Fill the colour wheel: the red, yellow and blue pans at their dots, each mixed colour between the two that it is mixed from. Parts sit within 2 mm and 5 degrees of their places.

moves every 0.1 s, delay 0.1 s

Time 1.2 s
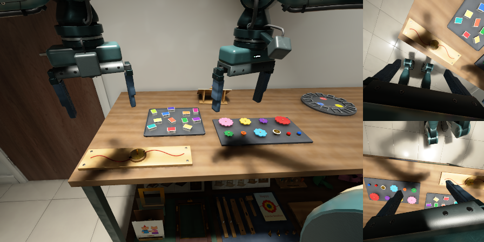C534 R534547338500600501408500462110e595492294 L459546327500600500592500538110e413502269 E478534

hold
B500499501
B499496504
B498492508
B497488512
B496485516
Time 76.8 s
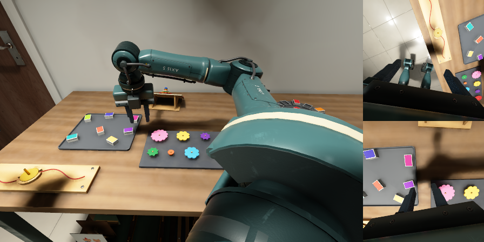C536 R459585362497599515598500518040e534544355 L413545291500600500559500581110e404501217 E446537

R482516500
R491509500501498501500
R497504500
R499501500
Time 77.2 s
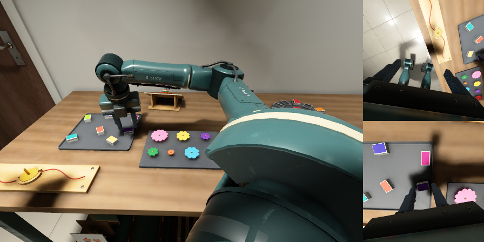C536 R452590362496599517597500522040e529546355 L413545291500600500559500581110e404501217 E446537

hold
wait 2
R500503501500501500500
R500507501
R500510501
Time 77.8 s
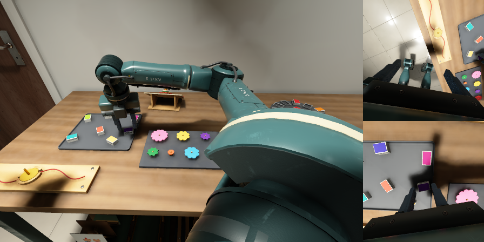C536 R452591362496598517598500522040e529546355 L413545291500600500559500581110e404501217 E446537

R500509500
R500505500
hold
hold
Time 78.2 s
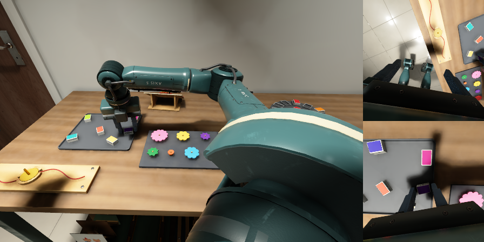C536 R452594362496599517598500522040e530547355 L413545291500600500559500581110e404501217 E446537

R500500500500500500496
hold
R500500500500500500496
R500500500500500500496
hold
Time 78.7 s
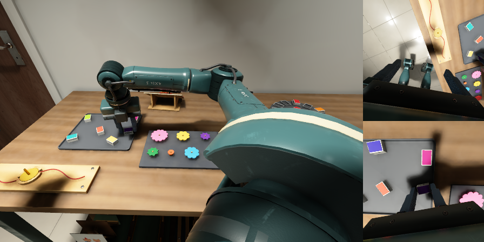C536 R452594362496599517598500522032e530547355 L413545291500600500559500581110e404501217 E446537

R500500500500500500496
hold
R500500500500500500496
R500498500
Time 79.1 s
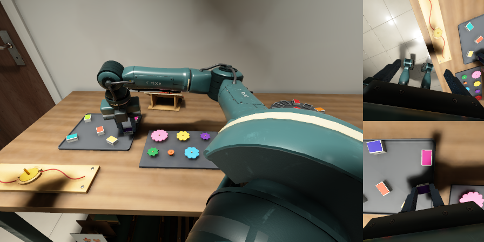C536 R452594362496599517598500522031e530547355 L413545291500600500559500581110e404501217 E446537

R500490500
R502480500
R508477502500503500500
R517478505499507500500
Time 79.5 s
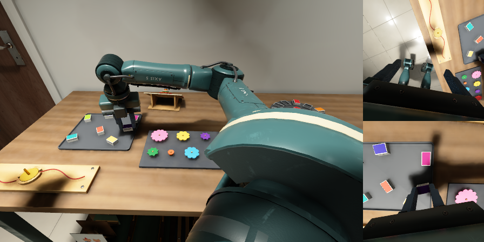C536 R454587363496598517598500520031e530545355 L413545291500600500559500581110e404501217 E446537

R530479508499509500500
R540480511499509500500
R548487513499510500500
R552495514499510499500
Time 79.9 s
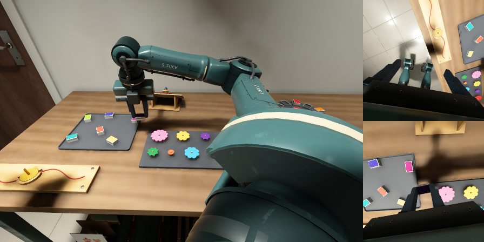C536 R470580367498599516600501506031e544542354 L413545291500600500559500581110e404501217 E446537

R554500515499510499500
R554501515499509500500
R554500515500509500500
R554500515500510500500
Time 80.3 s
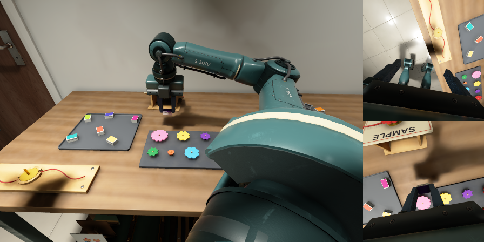C536 R493580374500599515600501492031e565541347 L413545291500600500559500581110e404501217 E446537

R553500515499510499500
R553500515499510499500e534497478
R553500515500510500500e532500477
R554500515500510500500
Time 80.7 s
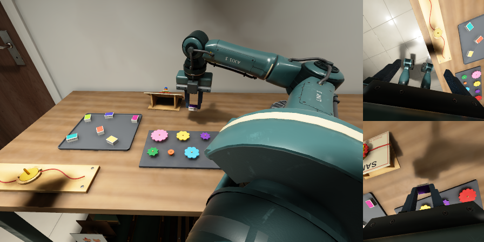C536 R517579380503599514597501477031e580539337 L413545291500600500559500581110e404501217 E446537

R553500514500509499500
R554501515500510499500
R553500515501510500500
R553500515501510500500
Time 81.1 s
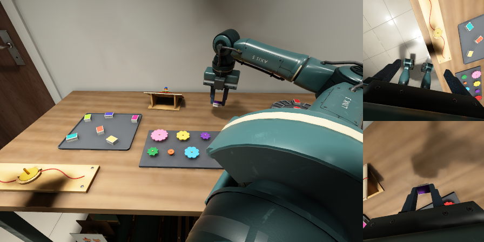C536 R540579387505599513593500463031e590538327 L413545291500600500559500581110e404501217 E446537

R553500515500509499500e513501483
R554500515500509499500e509503488
R554500516501510499500
R555500516501510499500
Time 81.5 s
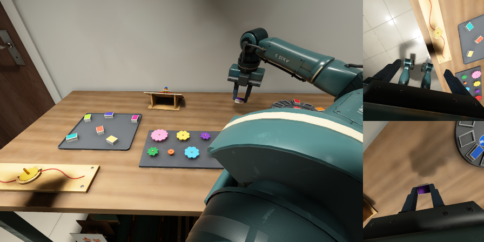C536 R564580394508599513586500450031e594538321 L413545291500600500559500581110e404501217 E446537

R553500515501510500500
R553500515501510500500
R554501515501510499500
R553503515501510499500e496501507
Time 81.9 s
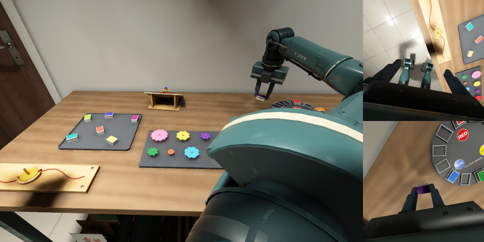C536 R587580400509599512578500437031e595537320 L413545291500600500559500581110e404501217 E446537

R546509514501509499500e494504510
R539516512501509499500
R528518509501508498500
R518515506501506499500
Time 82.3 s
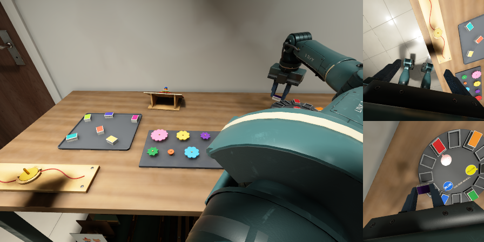C536 R604585405512599511569500427031e592538323 L413545291500600500559500581110e404501217 E446537

R509509503
R504505502500501500500
R501502501500501500500
hold
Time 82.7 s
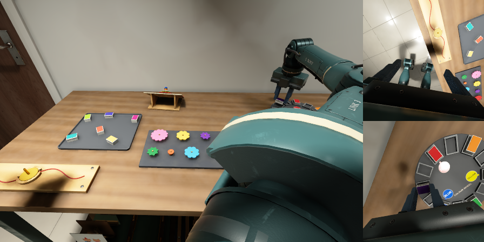C536 R607588406513599511567500425031e591539325 L413545291500600500559500581110e404501217 E446537

hold
R500500500
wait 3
R500503500
R500506500
R501507500
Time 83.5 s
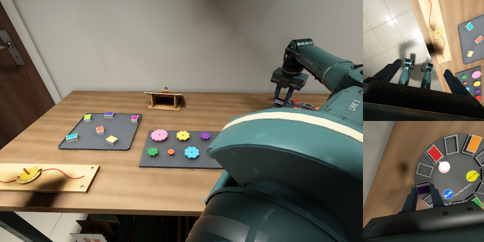C536 R607589406513599511567500425031e592539325 L413545291500600500559500581110e404501217 E446537

R501507500
R500506500
R499505500
R500503500
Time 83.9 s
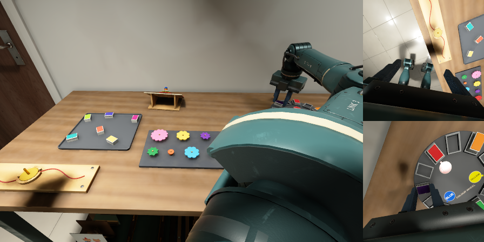C536 R607592406513599511567500425031e592539325 L413545291500600500559500581110e404501217 E446537

hold
hold
R500501500500500500510
R500501500500500500507
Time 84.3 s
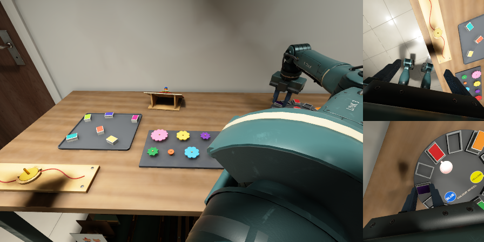C536 R607592406513599511567500425040e592539325 L413545291500600500559500581110e404501217 E446537

hold
hold
R500496500
R500489500
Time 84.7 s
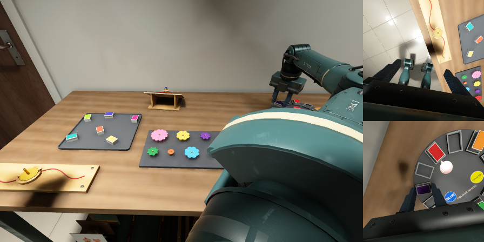C536 R607591406513599511567500425038e592539324 L413545291500600500559500581110e404501217 E446537

R494486499500498500500
R483488498500494501500
R470491496499491501500
R458493494499489501500e505503493
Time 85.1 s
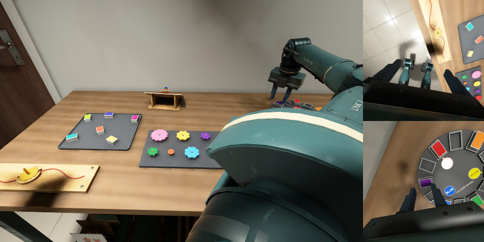C536 R600587405511599512572500431038e593538323 L413545291500600500559500581110e404501217 E446537

R449495493500489501500
R445498493501489501500
R443500492500488501500
R443500492500488501500
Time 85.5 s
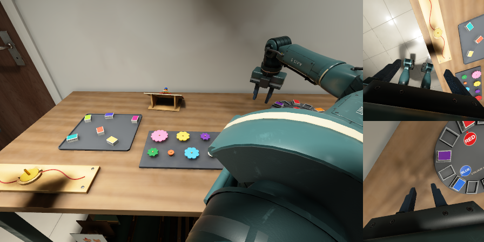C536 R574586401507599514584502446038e594539321 L413546291500600500559500581110e404501217 E446537

R443500492500489501500
R444500491500489501500e493504510
R444500491500488501500
R445500491501488501500
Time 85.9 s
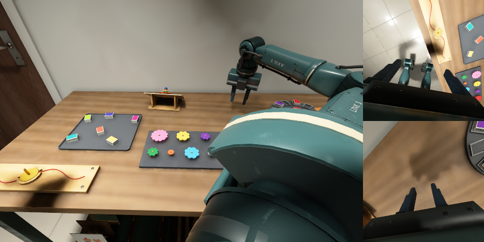C536 R553585398504599516591502459038e591539326 L413545291500600500559500581110e404501217 E446537

R445500490501489501500
R444500489501489501500
R444500488501489501500
R445500488501488501500
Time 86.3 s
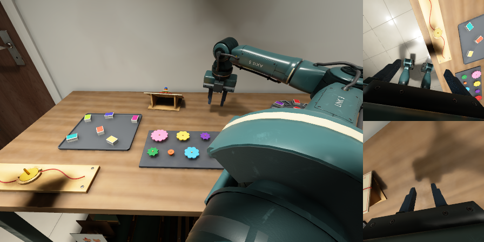C536 R525585392500598519597504478038e584539333 L413545291500600500559500581110e404501217 E446537

R446500488501488500500
R445500487501489500500
R446499487501489501500
R445499486502488501500
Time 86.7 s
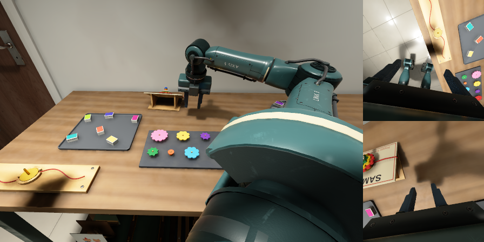C536 R502585387496598520600505495038e573540342 L413545291500600500559500581110e404501217 E446537

R446500486502489500500
R445500485502489500500
R446500485502489500500
R446500483502489500500e459500515 Le500501500
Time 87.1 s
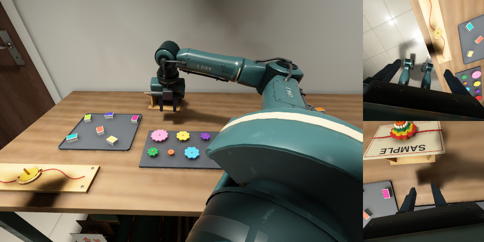C536 R481585381493597522599505510038e557542350 L413545291500600500559500581110e404501217 E446537

R446500483502489500500e458498513
R447499483502488500500
R446499483502488500500
R446500483503489500500
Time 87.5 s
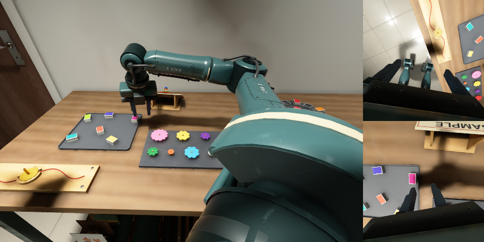C536 R454585372490597524596503529038e538541355 L413545291500600500559500581110e404501217 E446537

R446501482503489500500
R447503482503489500500
R452506483503489500500
R461510486503490500500
